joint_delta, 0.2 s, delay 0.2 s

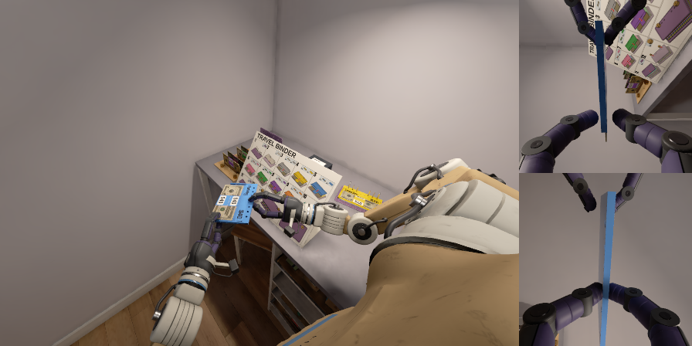R joints 10 73 -72 110 46 16 58, 399 -302 229, 83 56 1, 4 -7 100, 0, tips 0 -8 144, 0 7 146. L joints 35 -2 -90 84 33 -23 35, 406 -186 228, 67 -74 -7, -10 1 -99, 13, tips 0 15 145, 0 -15 147. Torso joints 698. Base. Head -40 39. Camera 79 -59 668, 59 -50 -63, -65 -76 0

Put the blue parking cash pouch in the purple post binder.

Rt500528481i500458466 L500500500500500500500487t500492501i500509500 B500500500 E501500
